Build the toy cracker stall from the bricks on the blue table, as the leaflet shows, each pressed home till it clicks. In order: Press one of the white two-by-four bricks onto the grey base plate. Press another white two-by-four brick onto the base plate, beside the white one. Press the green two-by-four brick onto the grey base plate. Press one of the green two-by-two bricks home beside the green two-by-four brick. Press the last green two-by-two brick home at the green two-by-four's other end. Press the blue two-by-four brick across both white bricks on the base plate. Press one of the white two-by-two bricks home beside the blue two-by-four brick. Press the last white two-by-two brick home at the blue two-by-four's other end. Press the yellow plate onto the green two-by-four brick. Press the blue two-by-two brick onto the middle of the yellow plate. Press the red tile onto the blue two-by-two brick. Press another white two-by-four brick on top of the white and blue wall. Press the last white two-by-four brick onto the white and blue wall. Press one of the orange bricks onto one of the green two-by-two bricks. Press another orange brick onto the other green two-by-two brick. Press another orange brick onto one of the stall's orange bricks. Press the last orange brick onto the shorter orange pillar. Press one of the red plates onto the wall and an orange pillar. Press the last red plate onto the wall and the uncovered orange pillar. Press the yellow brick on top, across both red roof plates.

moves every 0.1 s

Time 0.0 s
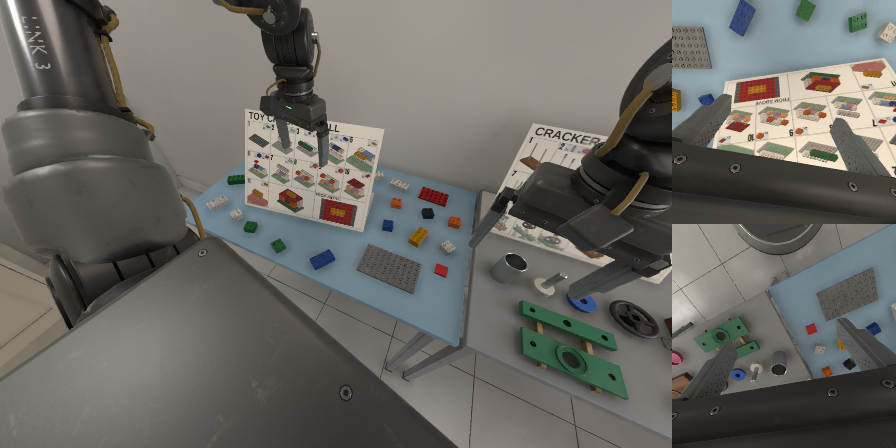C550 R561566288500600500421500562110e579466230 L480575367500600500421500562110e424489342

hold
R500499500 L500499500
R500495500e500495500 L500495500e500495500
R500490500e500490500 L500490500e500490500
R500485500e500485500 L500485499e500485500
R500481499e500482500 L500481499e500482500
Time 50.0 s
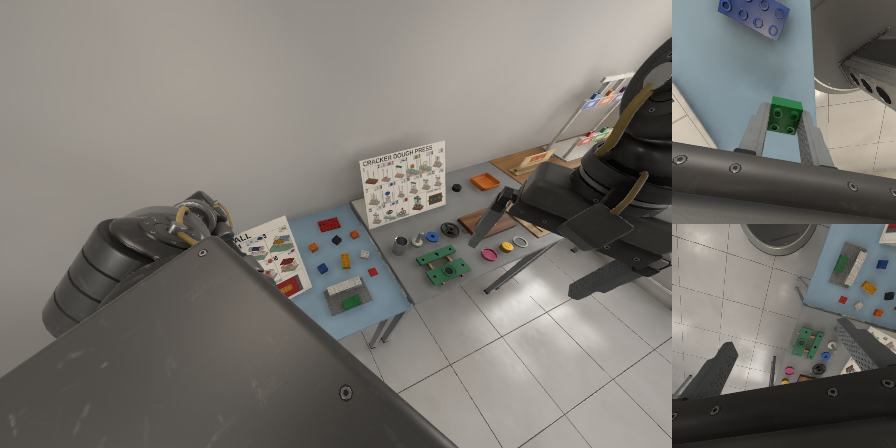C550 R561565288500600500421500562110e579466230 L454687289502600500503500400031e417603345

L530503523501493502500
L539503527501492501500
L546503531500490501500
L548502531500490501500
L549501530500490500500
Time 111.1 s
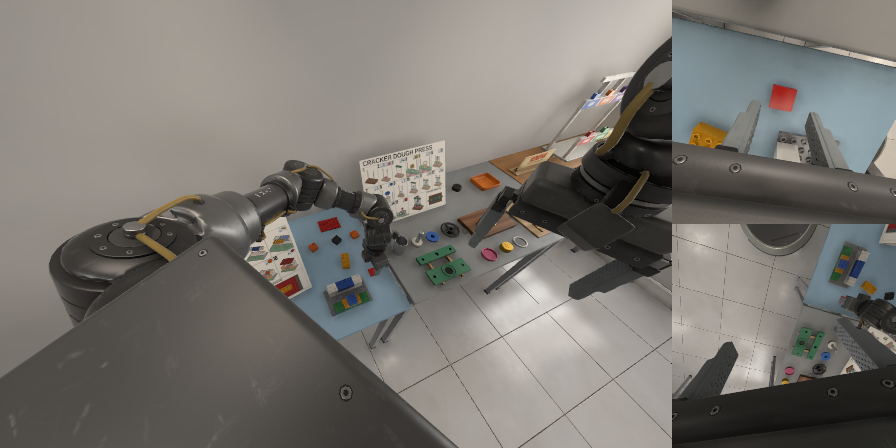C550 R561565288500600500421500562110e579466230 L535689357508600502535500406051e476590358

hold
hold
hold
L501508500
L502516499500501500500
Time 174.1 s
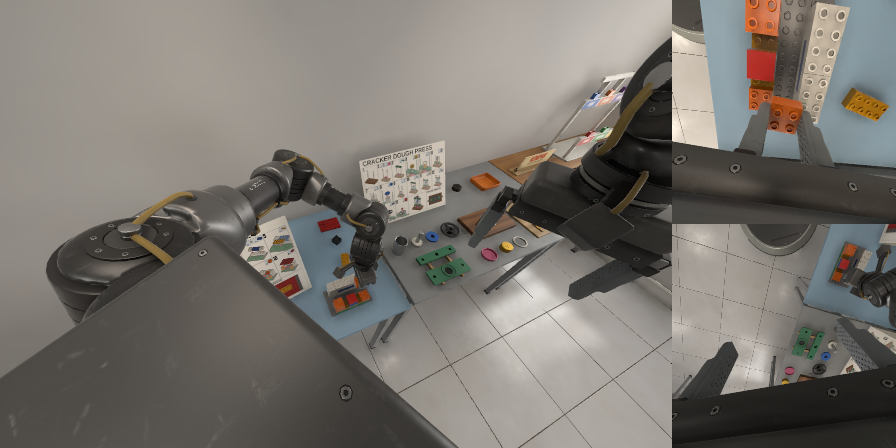C550 R561565289500600500421500562110e579466230 L520679334500600500470500595031e470585361

L515515478500491500500e525507491
L509512487500495499500
L504508493499497499500
hold
L500500500500500500500
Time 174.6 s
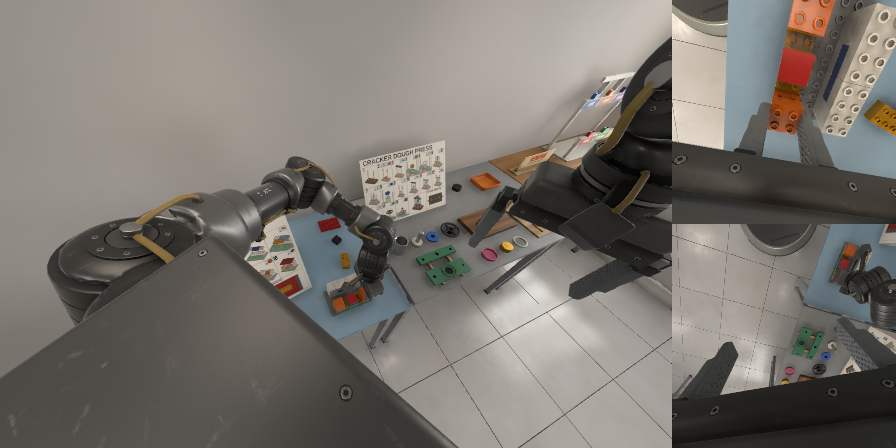C550 R561565288500600500421500562110e579466229 L524683329500600500462500593031e477588358

hold
hold
L500502500
L500505500
L499506500
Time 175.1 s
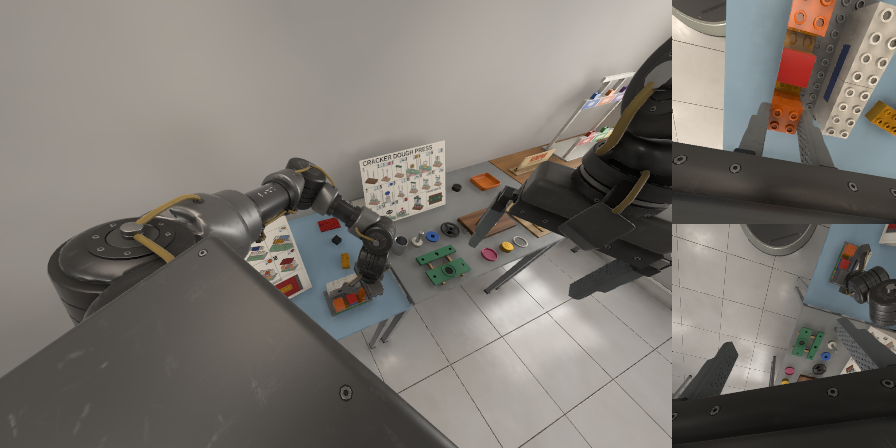C550 R561565288500600500421500562110e579466230 L524684329500600500463500593031e477589358

L500505500
L500504500
L500504500
L500505500
L500507500
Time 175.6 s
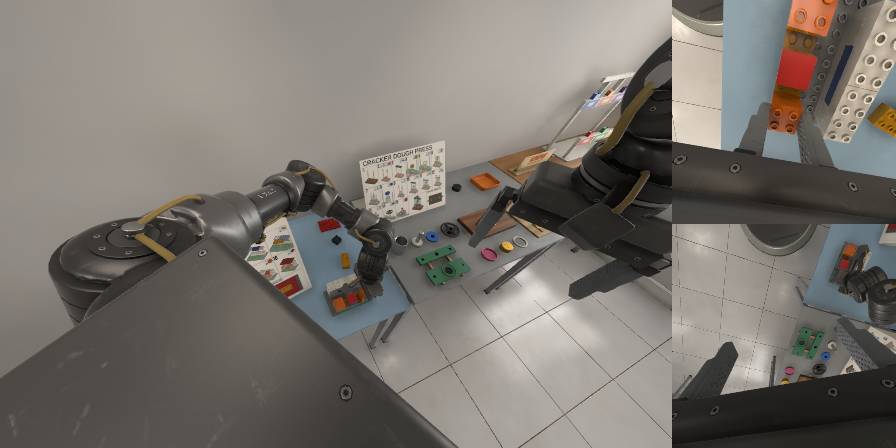C550 R561565289500600500421500562110e579466230 L524686329500600500463500593031e477590358

L500508500
L500507500
L500503500
L500500500
L500499500
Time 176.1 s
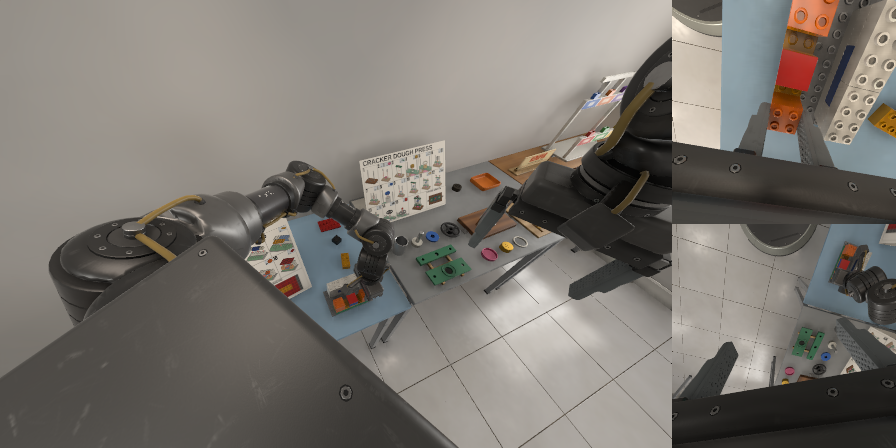C550 R561565288500600500421500562110e579466230 L524687329500600500463500593031e477590357

hold
hold
hold
hold
L500500500500500500514
hold
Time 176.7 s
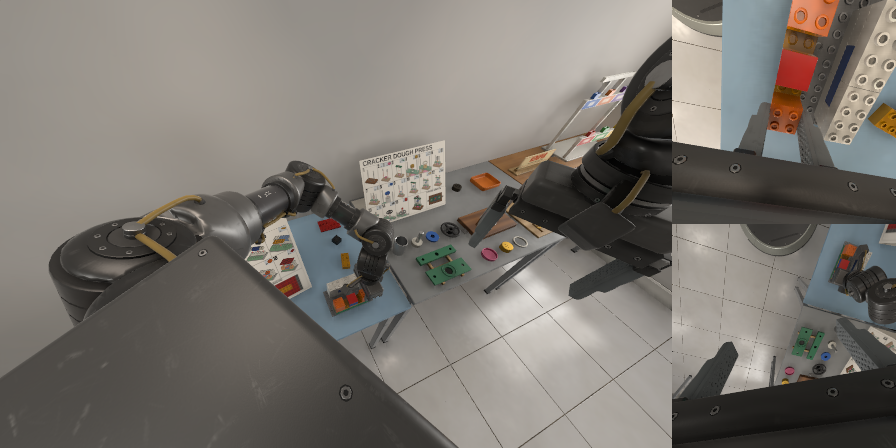C550 R561565288500600500421500562110e579466229 L524687329500600500463500593031e477590357

hold
hold
hold
hold
L500495500
L500486500
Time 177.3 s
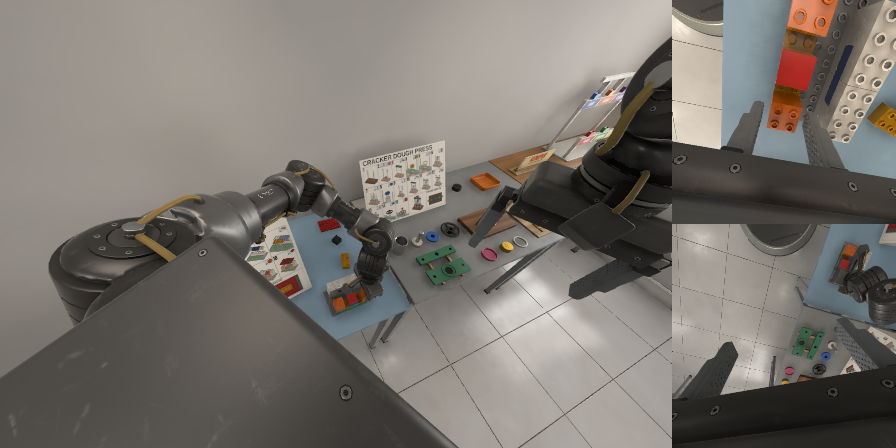C550 R561565288500600500421500562110e579466229 L524685329500600500463500593045e477590357

L495480506500498500500
L487479517500494500500
L479484531500491501540
L472494540500489500540e464487512
L467502546500488500540e459488511
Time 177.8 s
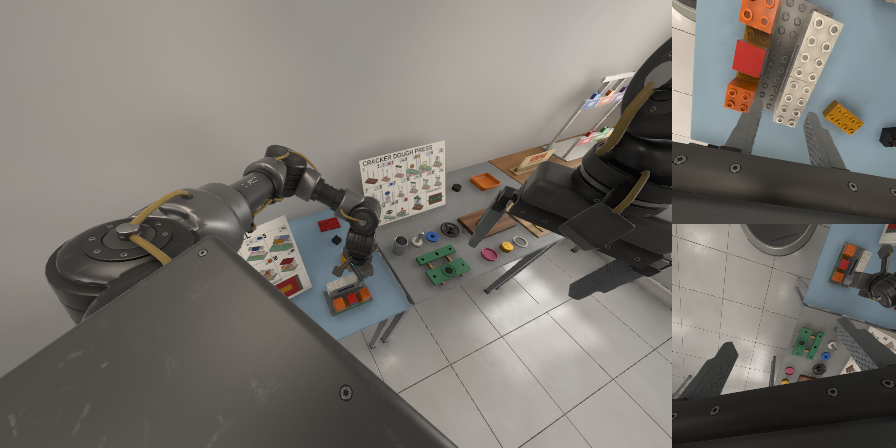C550 R561565289500600500421500562110e579466230 L514678343500600500450500587054e466583363

L466503548500487500540
L468503547500487500540
L467505546500487500534
L467509544500487500500
L468511545500487500500
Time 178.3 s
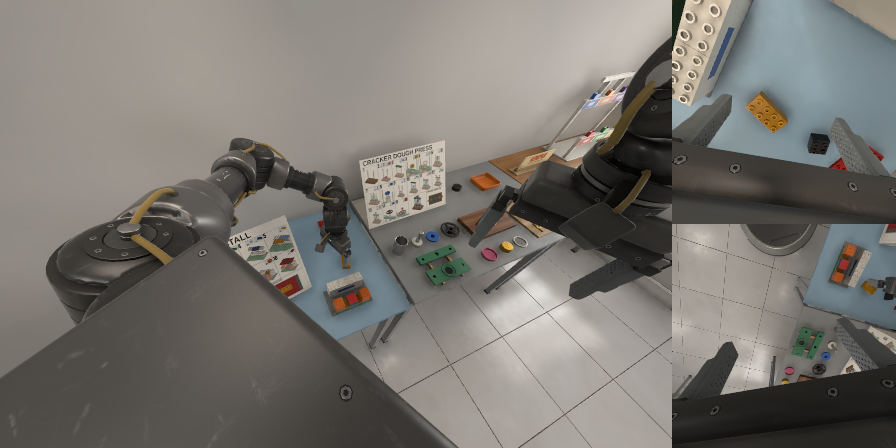C550 R561565289500600500421500562110e579466230 L497681367500600500431500572110e446580365

L467513546500487500500e481498499
L467514545501488500500e486499499
L466514544501488500500e489502498
L466515541500488500500e493505497
L461513537501487500500
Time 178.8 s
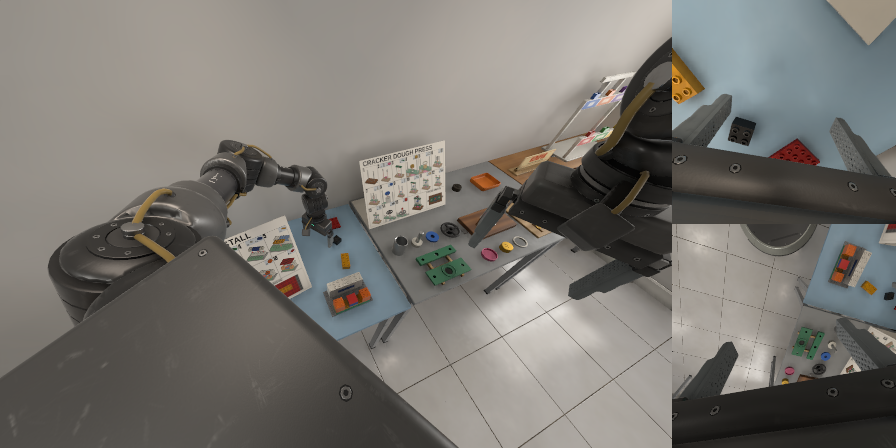C550 R561565288500600500421500562110e579466230 L479689390500600499416500555110e439580364

L453509528501488500500
L446505516501489500500
L445502505501490500500
L444499496500490500500
L444498491500490500500
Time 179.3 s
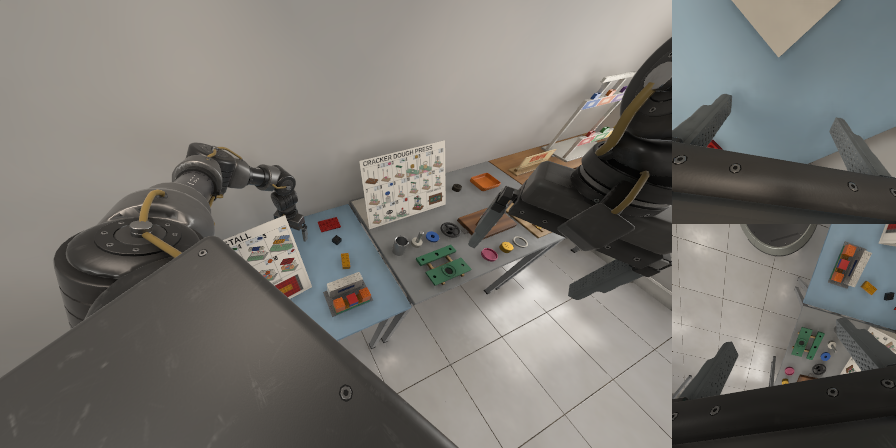C550 R561565288500600500421500562110e580466230 L450691395500600500407500537110e424580360

L445497488500491500500
L444498485500491500500e459486486
L445498484500491500500e462485485
L445498484500490500500e465487484
L445498483500491500500
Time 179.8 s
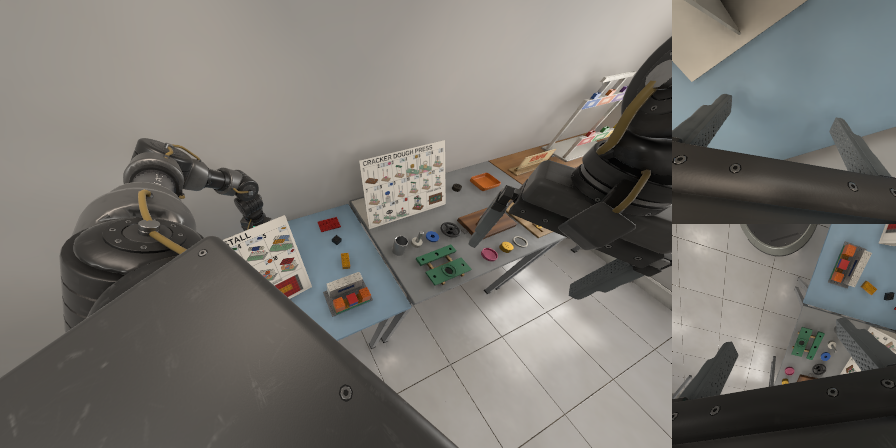C550 R561565289500600500421500562110e579466229 L421689387500600500402499520110e403573353

L446499483500491499500
L446499483500491500500
L445498482500491500500
L445498482500491500500
L445499482500491500500
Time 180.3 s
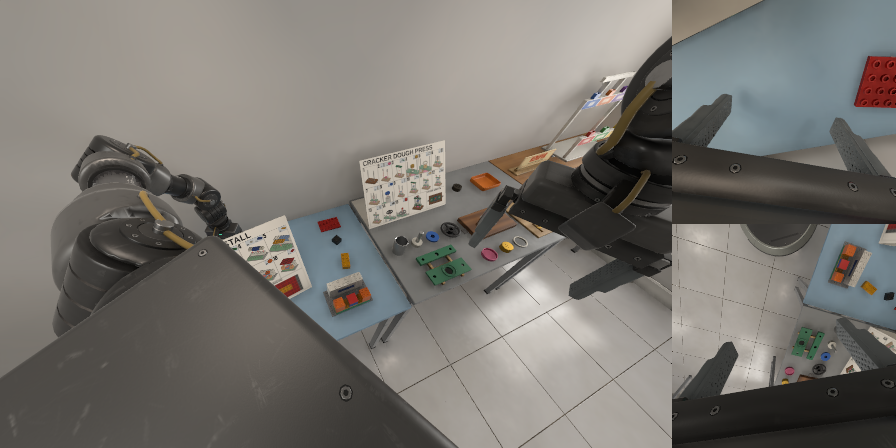C550 R561565288500600500421500562110e579466230 L392689378500600500400500504110e389567344

L446499482500491500500
L445499482500491500500
L449498483500492500500
L453498485500492500500
L465499489500494500500
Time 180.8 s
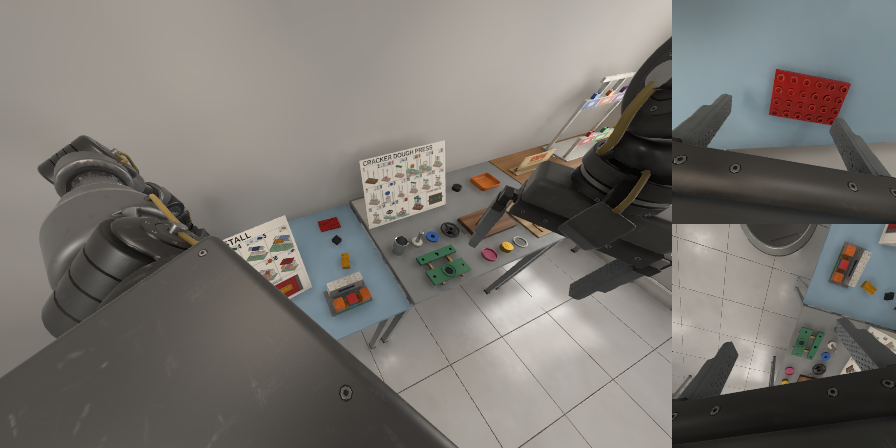C550 R561565288500600500421500562110e579466230 L366688369500600500401500489110e383565338

L475502491500496500500
L485502495
L494501498501499500500
hold
hold
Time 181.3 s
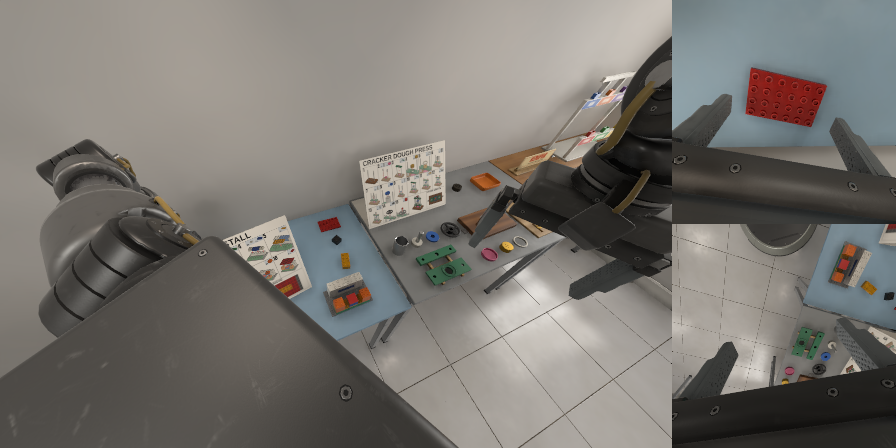C550 R561565288500600500421500562110e579466229 L360689367500600500401500486110e382566337

hold
L500508500
L500517500499500501500
L500523499
L500523500500500500500
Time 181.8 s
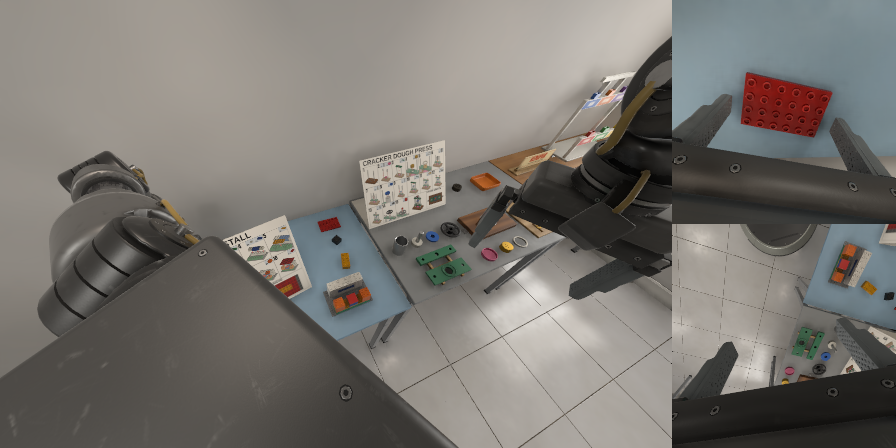C550 R561565288500600500421500562110e579466229 L360696367500600499401500486110e384572338

L500516500
L500508500
L500502500
hold
hold
L500500500500500500471
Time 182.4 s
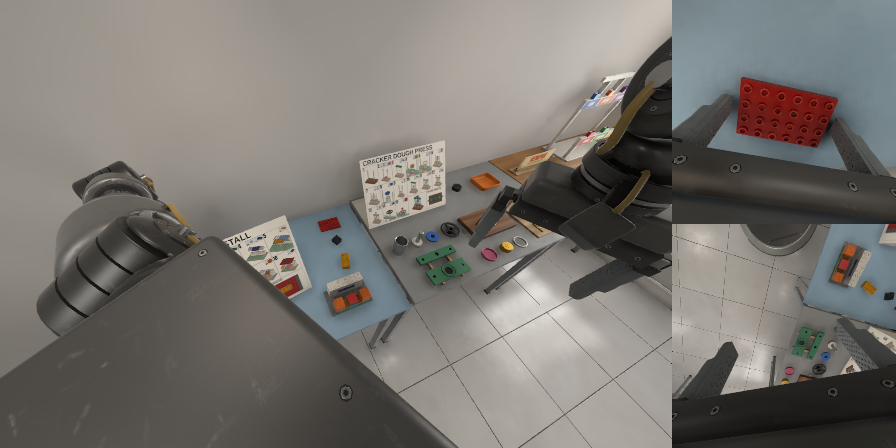C550 R561565288500600500421500562110e579466230 L360700367500600500401500486110e386577338

hold
hold
hold
L500499500
hold
hold
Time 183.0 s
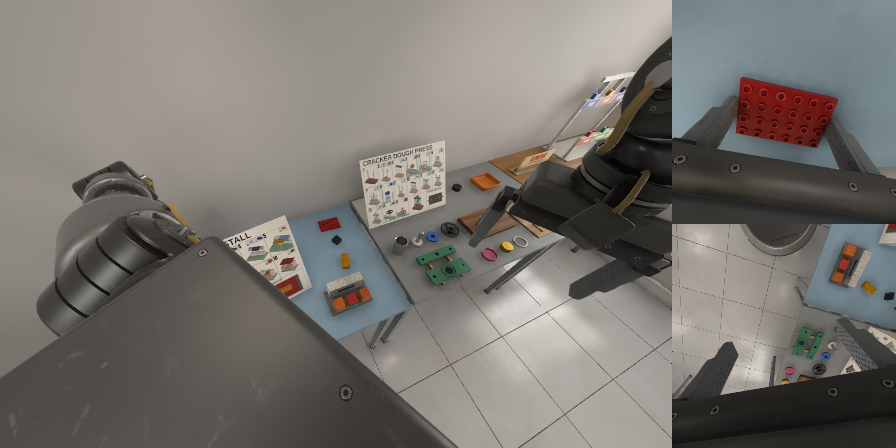C550 R561565288500600500421500562110e579466229 L360700367500600500401500486095e386577338

hold
L500491500
L502482500
L511475503500502500500
L523474505500505500500
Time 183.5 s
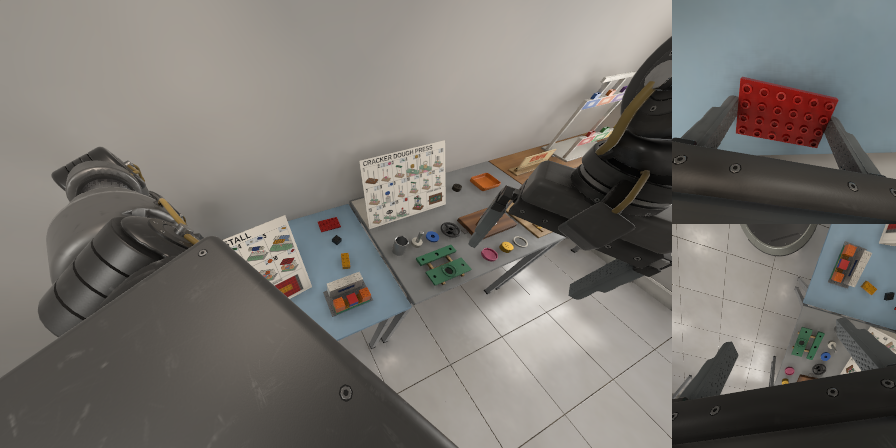C550 R561565288500600500421500562110e579466230 L363692368500600500401500488095e384570338

L537482510500507500500
L548492514499508500500
L553499517499508500500e511501511
L553501518500508500500
L553501518500508500500
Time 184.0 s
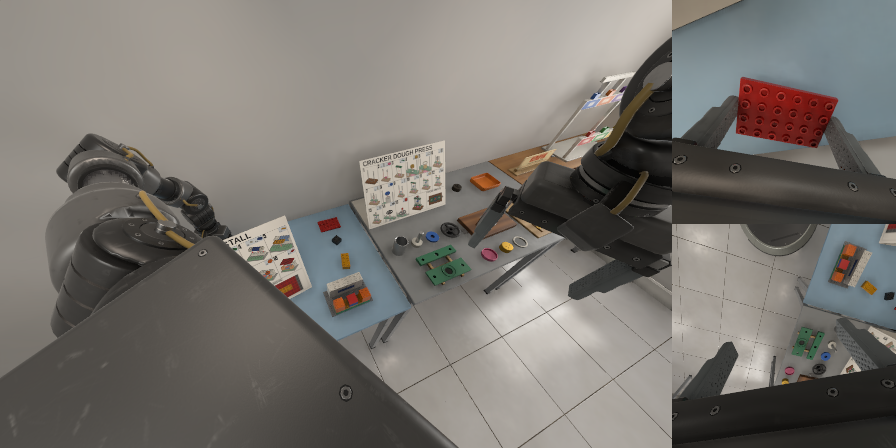C550 R561565288500600500421500562110e579466229 L388689376500600500400500502095e386565341

L553501517500508500500
L552500517500507500500
L553500517500508500500
L553500517500508500500
L552501517500508500500
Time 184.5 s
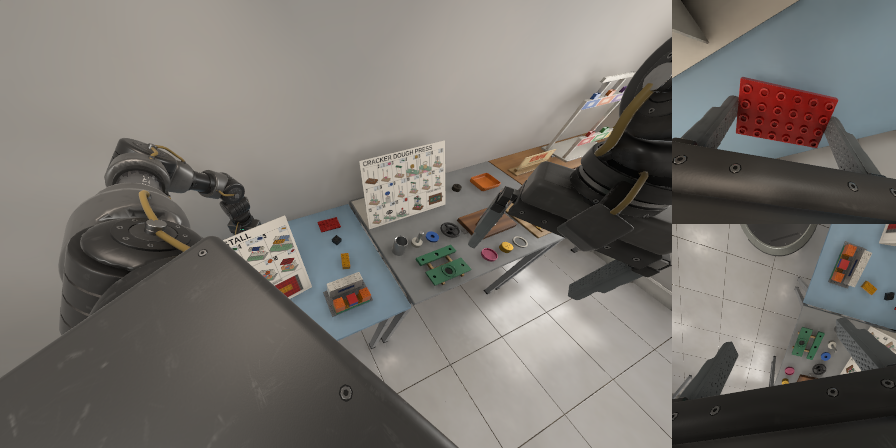C550 R561565288500600500421500562110e579466230 L416689385500600500401500517095e396571349

L552501517500508500500e532510519
L552500516500508500500
L554499516500508500500
L553500515500508500500
L553501513500508500500
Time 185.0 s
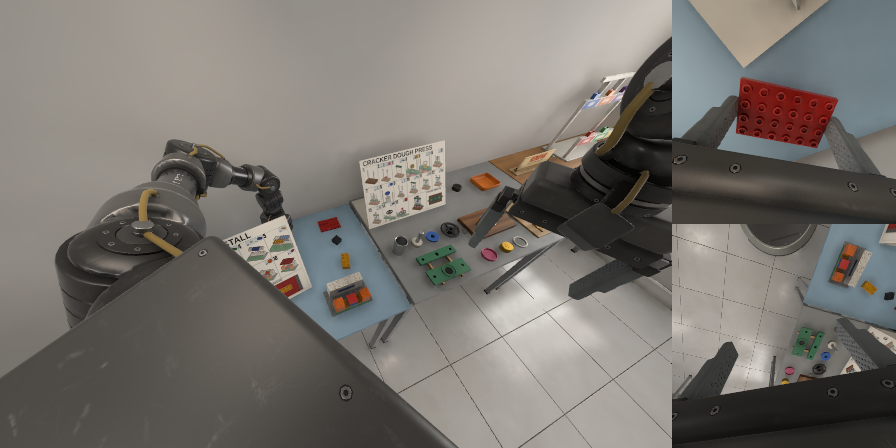C550 R561565288500600500421500562110e579466230 L444689394500600500405500531095e414577358

L554501512500508500500
L554501508500508500500
L555499503500509500500
L553496493501510501500e535501508
L549493482501510500500e525498506
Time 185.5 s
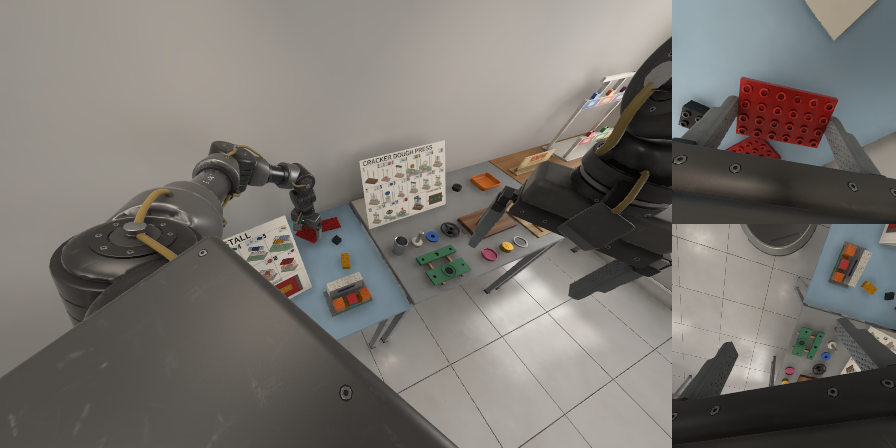C550 R561565288500600500421500562110e579466229 L472689395499600500411499546095e435580363

L541490469500512500500e513495504
L533489459499514500500e505495502
L525488453499515500500e499495501
L520488451500514500500e498495501
L518488450500515500500
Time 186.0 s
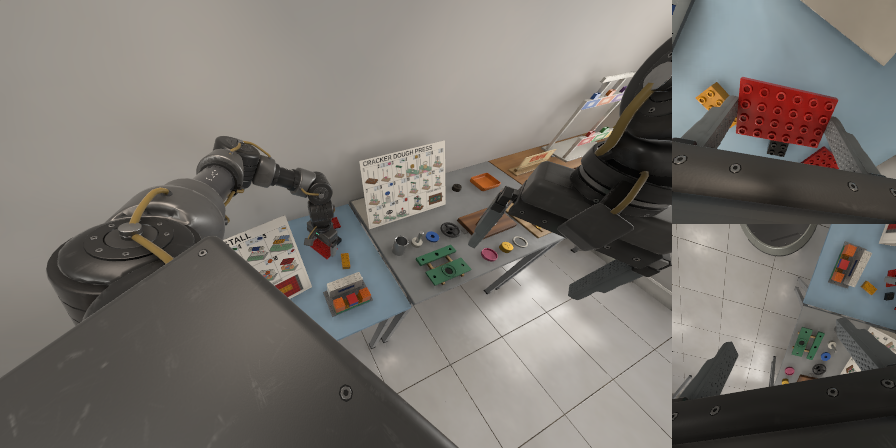C550 R561565288500600500421500562110e579466230 L487683372500600501426499567095e438578365

L517489449499515500500
L518490448499515500500
L518493448499515500500
L518496448499516500500
L517498449499515500500e528508499
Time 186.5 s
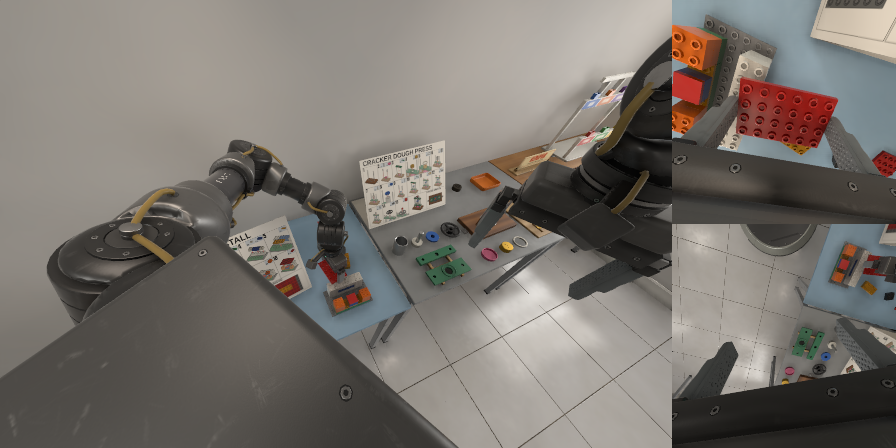C550 R561565288500600500421500562110e579466230 L497679345500600500448500585095e445581365

L516499453500513500500
L514501461500511500500
L510503471500508500500
L506504481499506500500
L503503491
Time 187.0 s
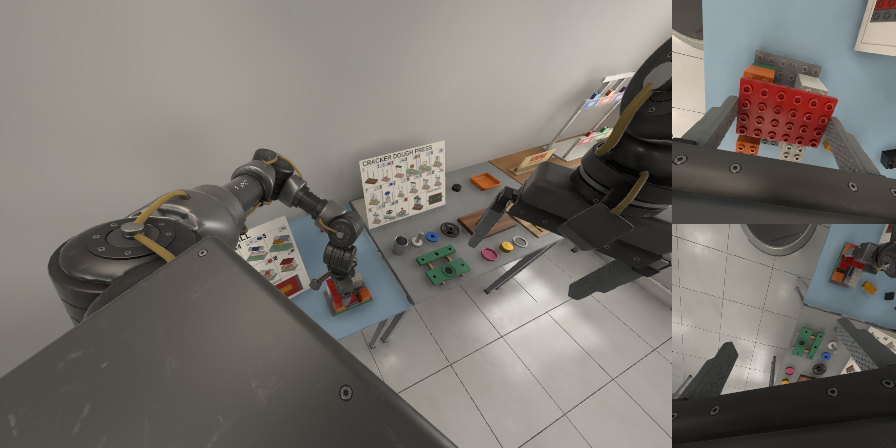C550 R561565289500600500421500562110e579466230 L502680329500600500462500593095e457586363

hold
hold
hold
L500504499
L500507499
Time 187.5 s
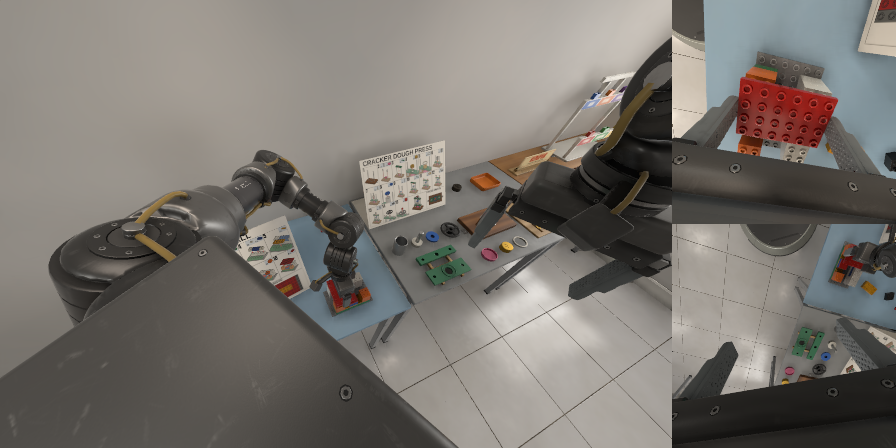C550 R561565288500600500421500562110e579466230 L502681329500600499462501593095e458586363

L500506500
L500504501
L500503500501500500500
L500504500
L500506500
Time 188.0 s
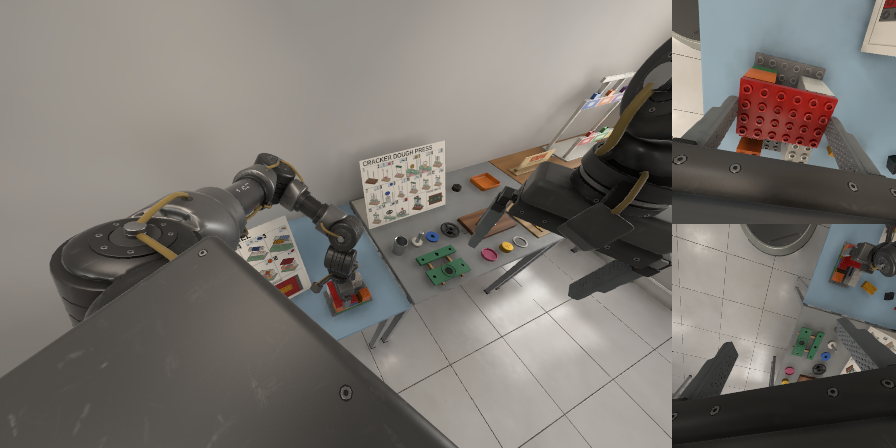C550 R561565289500600500421500562110e579466230 L502683329500600500462500593095e458588362

L500510500
L500513500
L500513500
L500506500
L500501500
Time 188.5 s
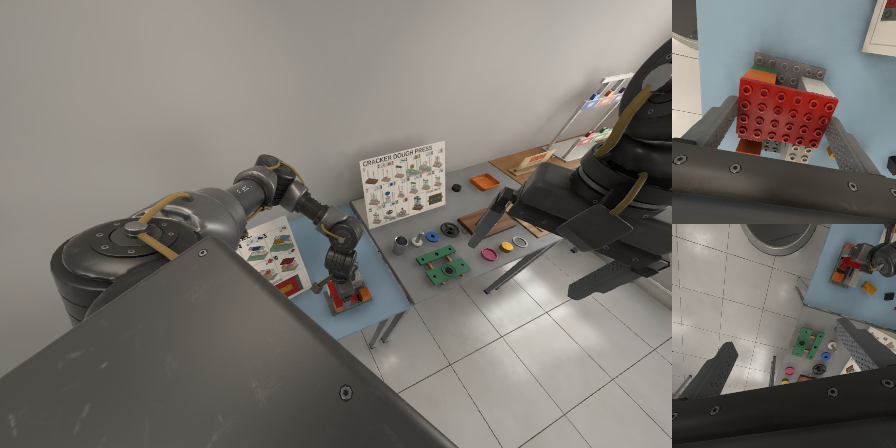C550 R561566289500600500421500562110e580466230 L503684329500600501462499593095e458589362

L500500500
hold
hold
hold
L500500500499500500513
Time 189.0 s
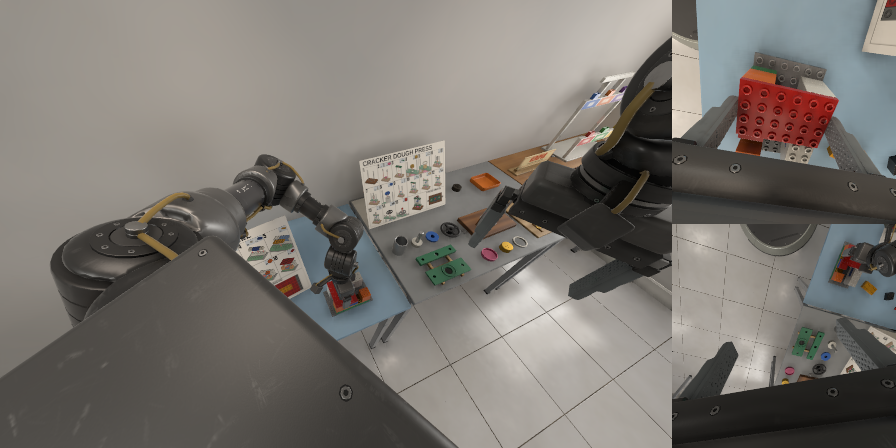C550 R561565289500600500421500562110e579466230 L503684329500600501462499593095e458589362

L500500500
hold
hold
L500498500
L500490499
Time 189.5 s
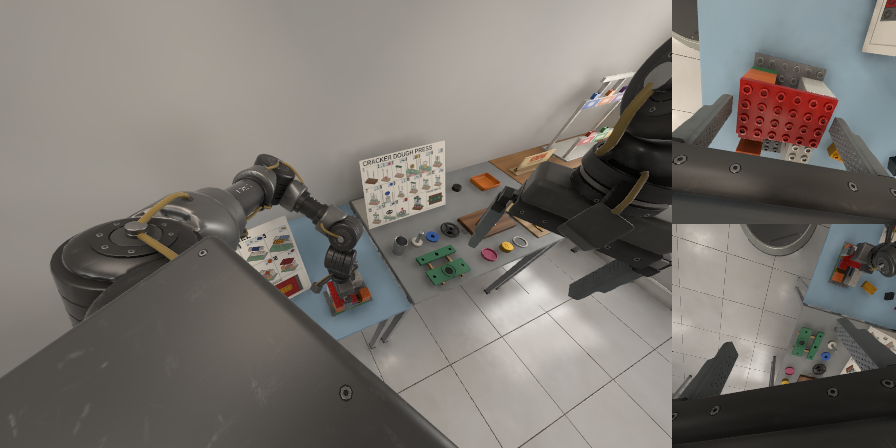C550 R561565288500600500421500562110e579466230 L502683329500600500462500593108e458589362

L500483500500500500460
L497486503500500500460
L494495505500500500460
L494503503500500500464
L498507501e500500500
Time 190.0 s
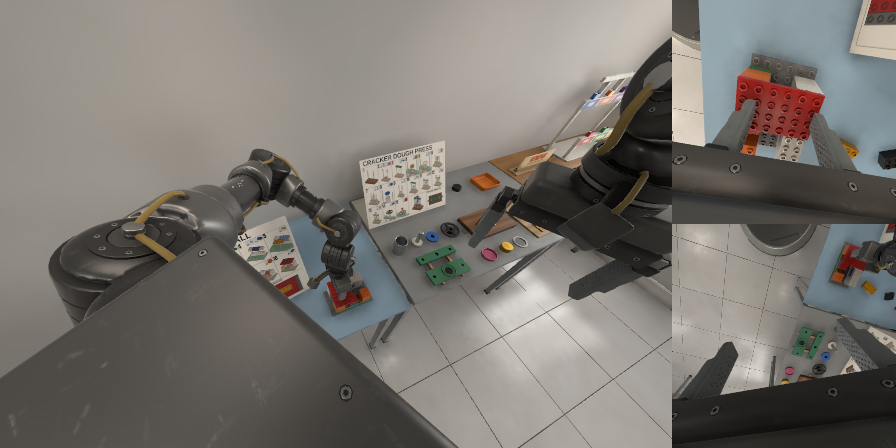C550 R561565288500600500421500562110e579466230 L501680330500600500462500593054e456586363

L500510500e503502499
L500512500e501506497
L500512500e499507497
L500514500e500509496
L500515500e501510496
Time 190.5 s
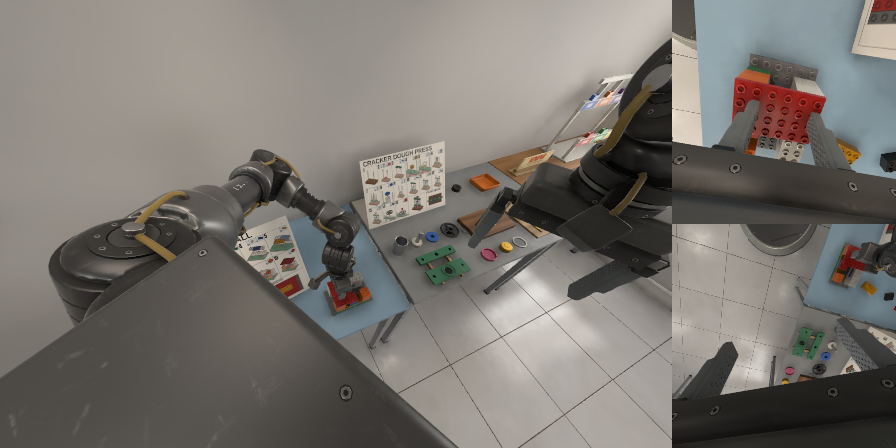C550 R561566289500600501421500562110e580466231 L501682332500600500462500593054e456586364

L500513500e501509496
L500504500
L500496500
L500494500500500500500
hold
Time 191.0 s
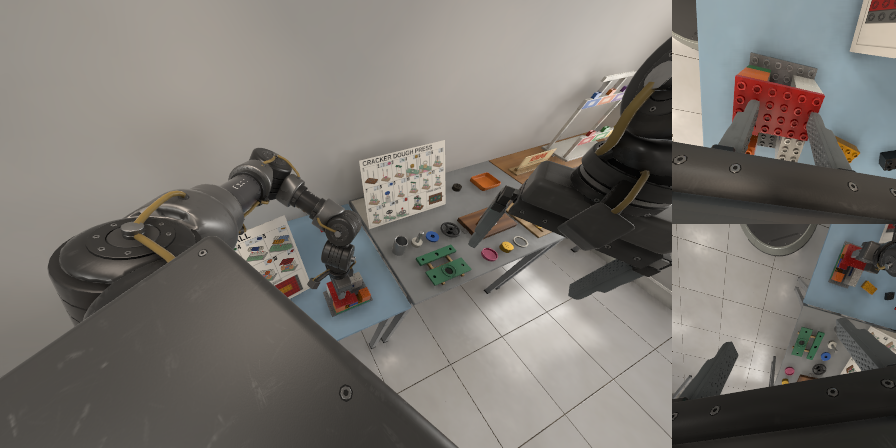C550 R561565288500600500421500562110e579466229 L501680330500600500462500593054e456585363

hold
L500499499
L500498501
L500493505
L499488510500501500500
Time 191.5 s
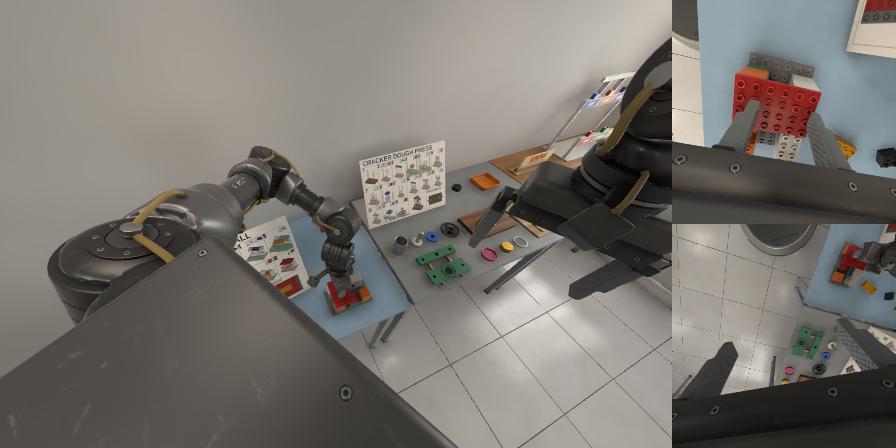C550 R561565288500600500421500562110e579466229 L500678332500600500462500593054e456584363

L498489518500506501500
L496493525500512502540
L496497530499516502540
L496500533499518503540
L495503534500518503540
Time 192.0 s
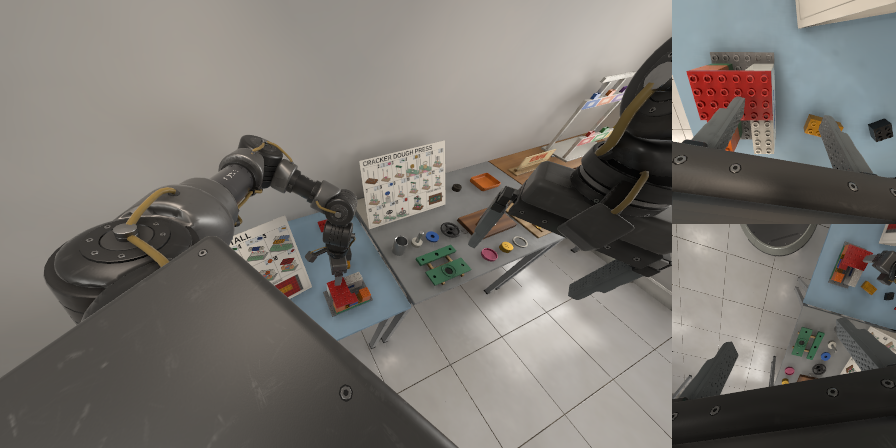C550 R561565288500600500421500562110e579466230 L499676344497600499484500599083e452578366

L496504533500519503527
L496504532500519503500
L496504533501519503500
L495504534501519503500e504492502
L495504534501519502500e506492502
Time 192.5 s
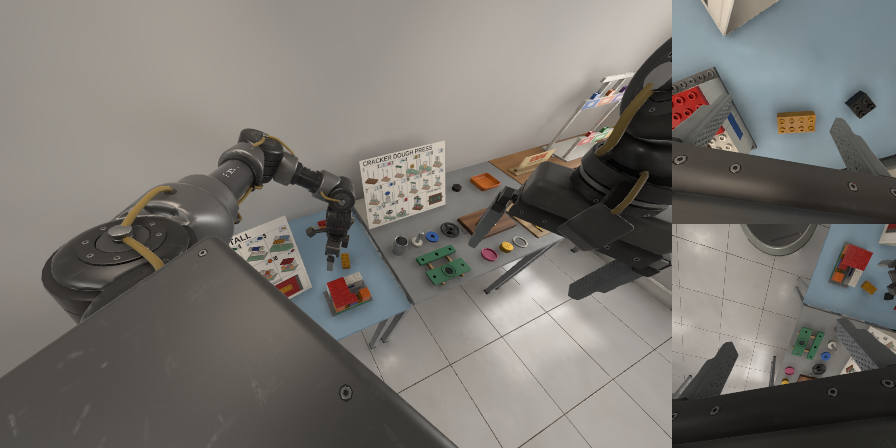C550 R561565289500600500421500562110e579466230 L496678364491600502521500598110e452575367

L496505533501519502500
L496504534501519503500
L496504533502519503500
L496504534502519502500
L496504534502519502500
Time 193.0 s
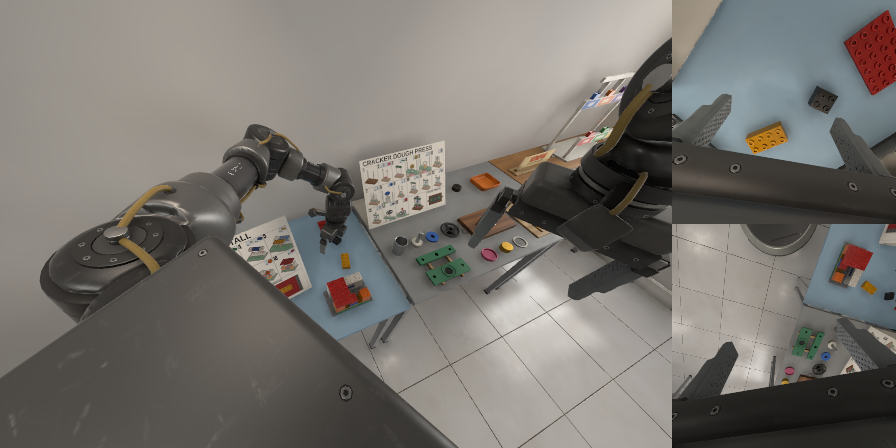C550 R561566288500600500421500562110e579466230 L494680380488599507551500586110e456573367

L496504534502518502500
L496504534503519502500
L496504533503519502500
L496504534503519502500
L497504534503519502500
